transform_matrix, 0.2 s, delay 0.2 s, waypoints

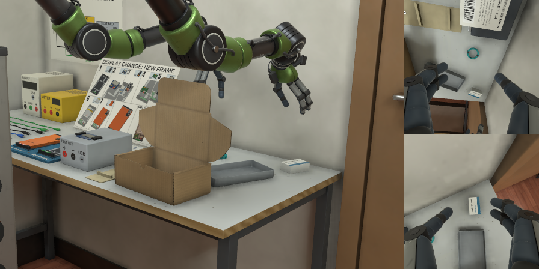R 805 -181 202, 45 -12 -88, -25 -97 0, 68, tips 0 -43 145, 12 42 146, -12 42 146. L 735 89 201, 2 -15 -99, 99 12 0, 85, tips 0 51 146, 12 -50 147, -12 -50 147. Base. Camera -547 -1088 494, 71 67 -24, 69 -72 3
right matrix: 0.856 -0.252 0.451 0.805 -0.224 -0.968 -0.116 -0.181 0.466 -0.001 -0.885 0.202; gripper: 0.068; thumb: 0.000 -0.043 0.145; index: 0.012 0.042 0.146; middle: -0.012 0.042 0.146
left matrix: -0.121 0.993 0.018 0.735 0.981 0.122 -0.150 0.089 -0.151 0.000 -0.988 0.201; gripper: 0.085; thumb: 0.000 0.051 0.146; index: 0.012 -0.050 0.147; middle: -0.012 -0.050 0.147
base: 0.000 0.000 0.000

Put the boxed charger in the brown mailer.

right matrix: 0.856 -0.249 0.453 0.806 -0.219 -0.969 -0.118 -0.181 0.468 0.002 -0.884 0.173; thumb: 0.000 -0.044 0.145
left matrix: -0.121 0.993 0.018 0.735 0.981 0.122 -0.150 0.089 -0.151 -0.001 -0.988 0.172; thumb: 0.000 0.052 0.145; index: 0.012 -0.051 0.147; middle: -0.012 -0.050 0.146
